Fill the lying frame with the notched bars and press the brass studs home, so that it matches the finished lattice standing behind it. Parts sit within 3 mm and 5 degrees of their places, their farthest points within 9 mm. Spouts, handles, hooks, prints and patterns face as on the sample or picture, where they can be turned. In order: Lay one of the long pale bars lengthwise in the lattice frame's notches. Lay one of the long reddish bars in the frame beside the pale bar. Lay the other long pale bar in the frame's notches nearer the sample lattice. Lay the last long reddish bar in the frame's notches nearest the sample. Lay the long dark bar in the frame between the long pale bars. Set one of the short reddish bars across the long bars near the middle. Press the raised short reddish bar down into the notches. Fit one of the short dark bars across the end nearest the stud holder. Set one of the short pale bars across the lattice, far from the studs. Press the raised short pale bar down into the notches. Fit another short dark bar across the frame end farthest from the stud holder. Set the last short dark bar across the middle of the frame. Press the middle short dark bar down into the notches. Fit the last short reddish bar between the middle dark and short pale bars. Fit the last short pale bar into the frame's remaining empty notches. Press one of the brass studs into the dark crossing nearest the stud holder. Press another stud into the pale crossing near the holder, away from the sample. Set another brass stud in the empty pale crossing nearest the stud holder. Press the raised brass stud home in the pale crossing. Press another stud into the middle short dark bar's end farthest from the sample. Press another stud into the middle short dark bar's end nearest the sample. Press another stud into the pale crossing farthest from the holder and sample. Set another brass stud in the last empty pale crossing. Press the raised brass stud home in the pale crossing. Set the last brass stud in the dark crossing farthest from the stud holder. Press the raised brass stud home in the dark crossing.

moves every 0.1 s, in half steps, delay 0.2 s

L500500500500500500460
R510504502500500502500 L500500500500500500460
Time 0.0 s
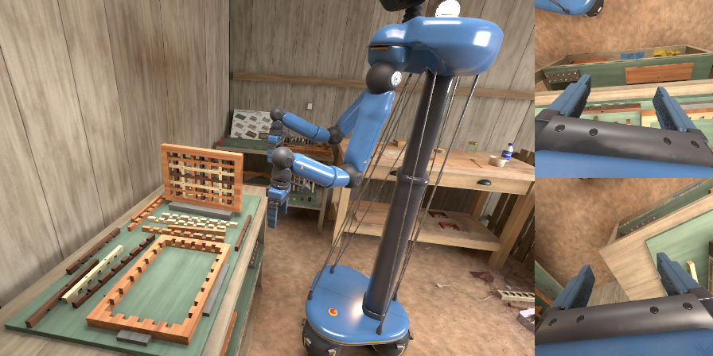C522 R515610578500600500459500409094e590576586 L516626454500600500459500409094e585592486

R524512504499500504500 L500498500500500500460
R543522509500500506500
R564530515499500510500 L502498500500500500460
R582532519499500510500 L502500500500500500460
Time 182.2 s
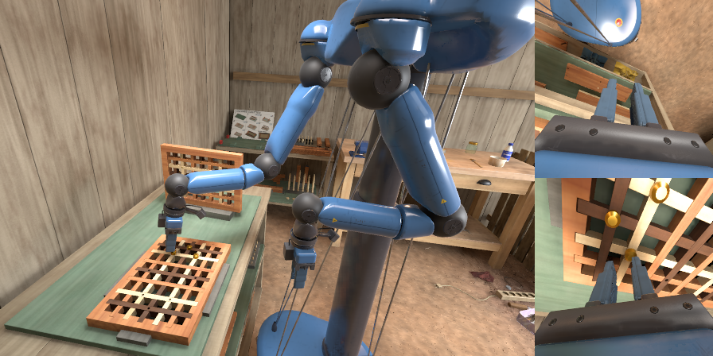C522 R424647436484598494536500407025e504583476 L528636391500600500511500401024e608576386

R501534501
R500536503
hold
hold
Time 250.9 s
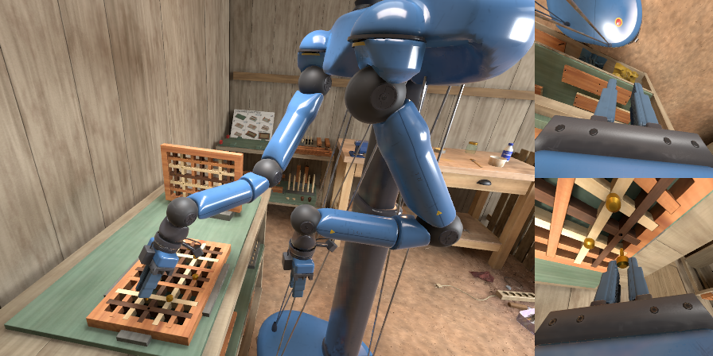C522 R428638377460587471559500419016e504582454 L528645391500600500511500401024e608584386

hold
R501500501
hold
hold
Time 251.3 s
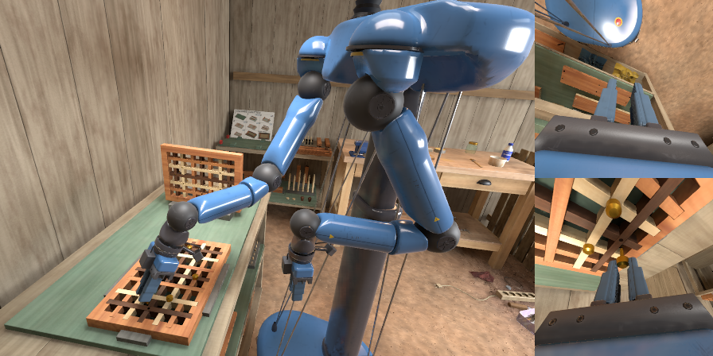C522 R427640377460587471559500419016e504585454 L528647391500600500511500401024e608587387

R500506500
R503514500
R503516500
R503516500
R501516501
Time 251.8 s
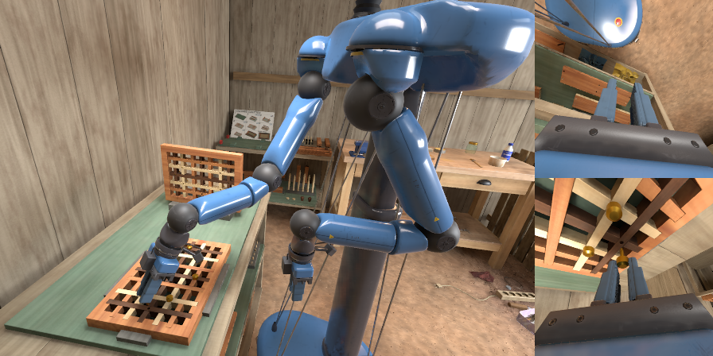C522 R428642377460587471559500419016e504585454 L528647391500600500511500401024e608587387

R500516500
R500510500
hold
R500500500
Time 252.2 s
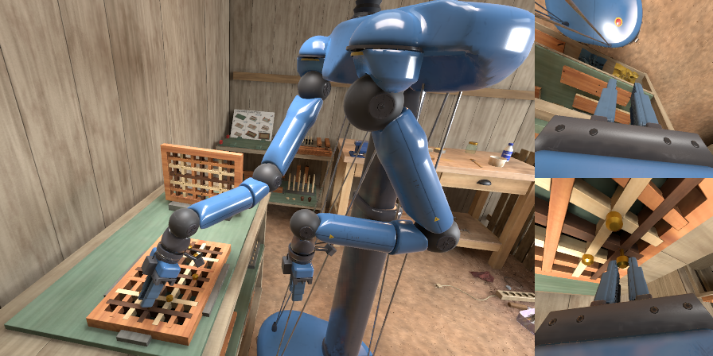C522 R428646377460587471559500419017e504585454 L528647391500600500511500401024e608587387

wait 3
R500498500
hold
hold
R503508500
R503518500
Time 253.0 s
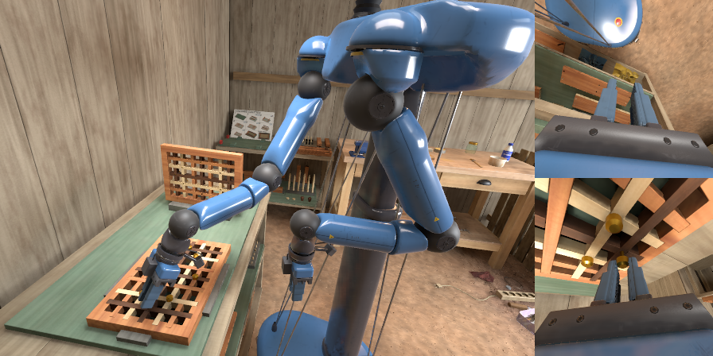C522 R428646377460587471559500419016e504585453 L528647391500600500511500401024e608587387

R500524500
R500526500
R501526501
R503534503 L500500500
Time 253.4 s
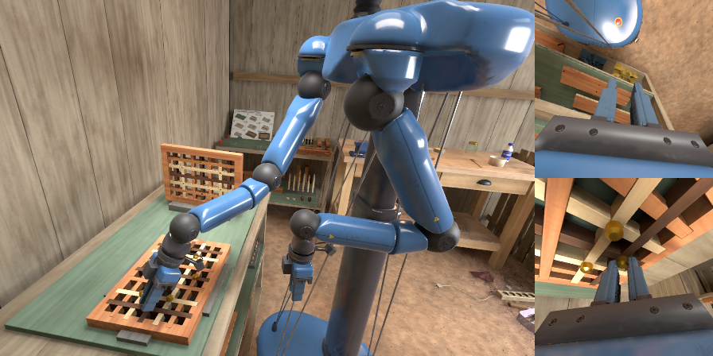C522 R428649377460587471559500419017e504584453 L528647391500600500511500401024e608587387

R503536503
hold
hold
R503526503501500496510
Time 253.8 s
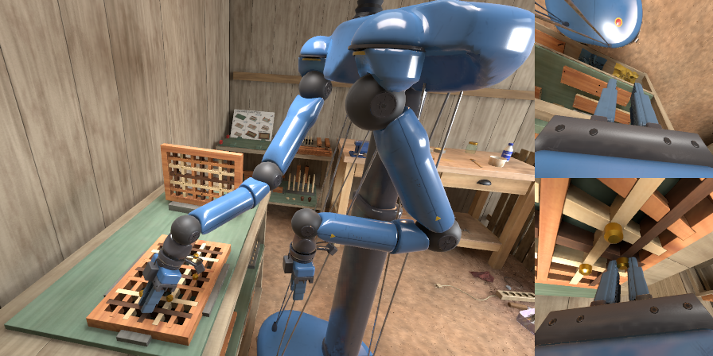C522 R428650376458586470559500419017e503583453 L528647391499600500511500401024e608587386

R503518503501500496508
R503512503
R503506503
R503504503
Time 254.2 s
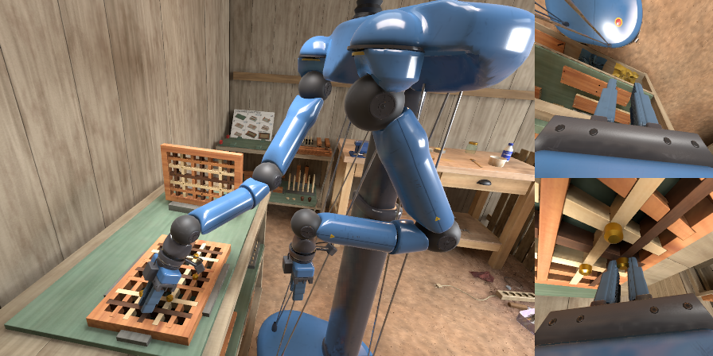C522 R428650376458586470559500419016e504584453 L528647391500600500511500401024e608587386

R503500503
R503486500
R503472494
R509478483
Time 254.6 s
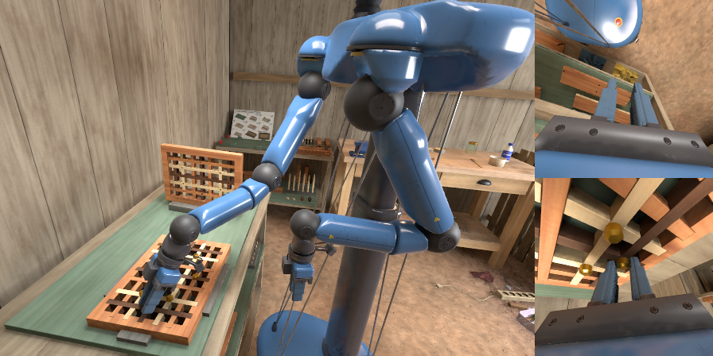C522 R428650377459586470559500419024e504585453 L528647391500600500511500401024e608587386

R514496477
R509510483
R503518494
R501528501
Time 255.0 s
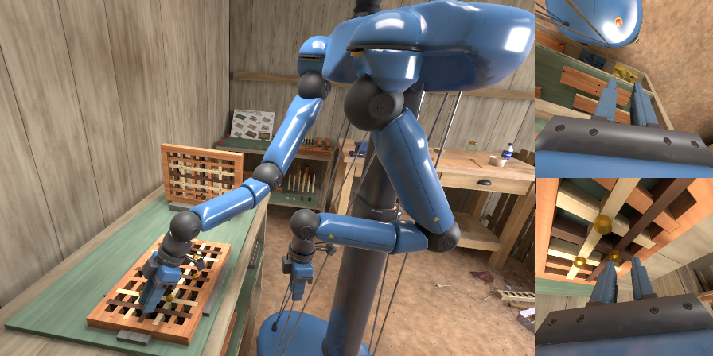C522 R430646374460587470559500419025e504584452 L528647391500600500511500401024e608587386

R501538501
hold
R501538501
hold
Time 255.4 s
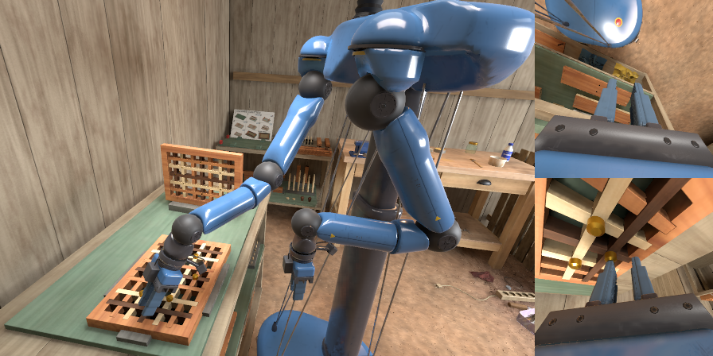C522 R430647373458586470559501419025e504582450 L529647391499600500511500401024e608587386

hold
R501520501
R503500503500500494540
R508470508497500494540
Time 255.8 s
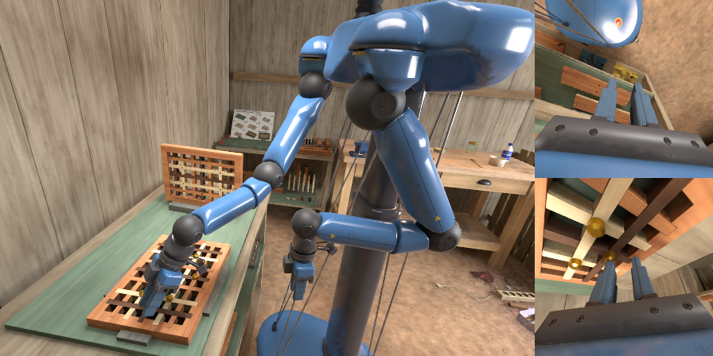C522 R430647373457586471558501419025e504583450 L529647391499600500511500401024e608587386

R517438517492498497540
R534420534490498499540
R547418550490498499540
R549422552489498497540
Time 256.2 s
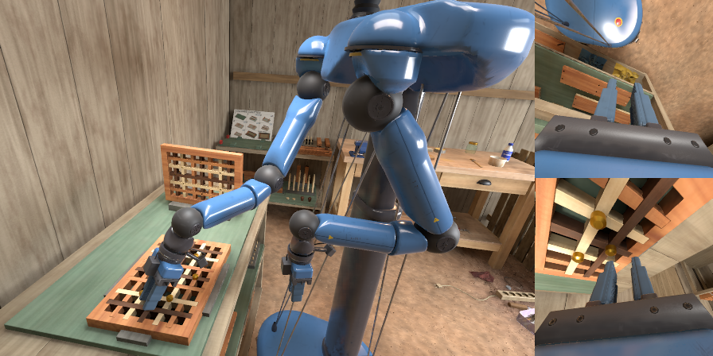C522 R431643373460586470559499419025e507587454 L527647390500600500511500401024e608587386

R545434548489496497531
R535454538490498499500
R524474527493498499500
R514488514
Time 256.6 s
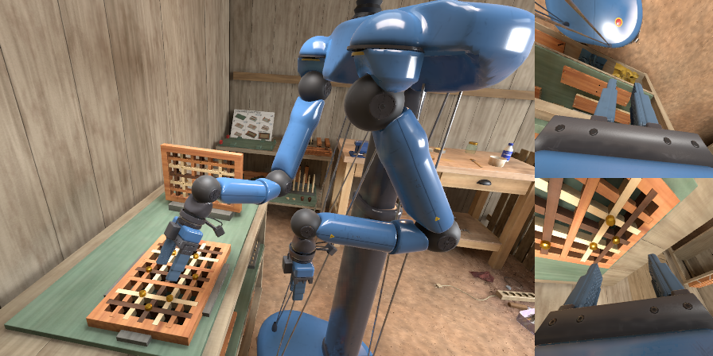C522 R442624385462584461561491421077e515595466 L528647391500600500511500401024e608587387

R506496506
hold
hold
hold
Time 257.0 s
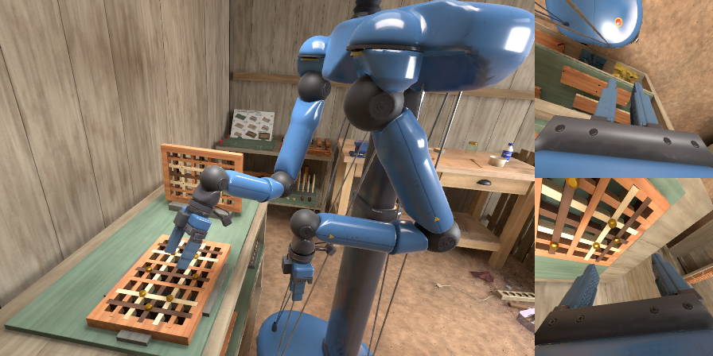C522 R446620389462583458561488422080e518597470 L528647391500600500511500401024e608587386

hold
hold
hold
hold
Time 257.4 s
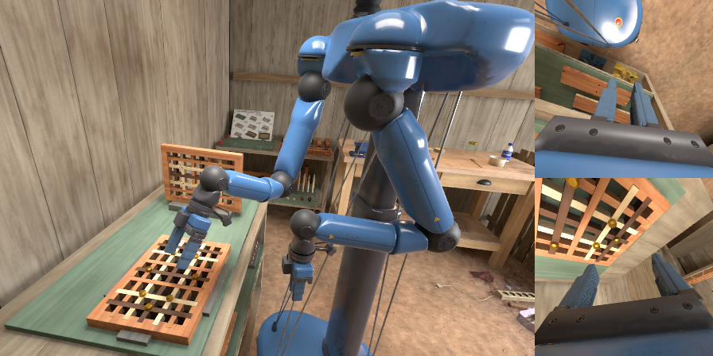C522 R445620389463583458561488422080e518597470 L528647391500600500511500401024e608587386

hold
hold
hold
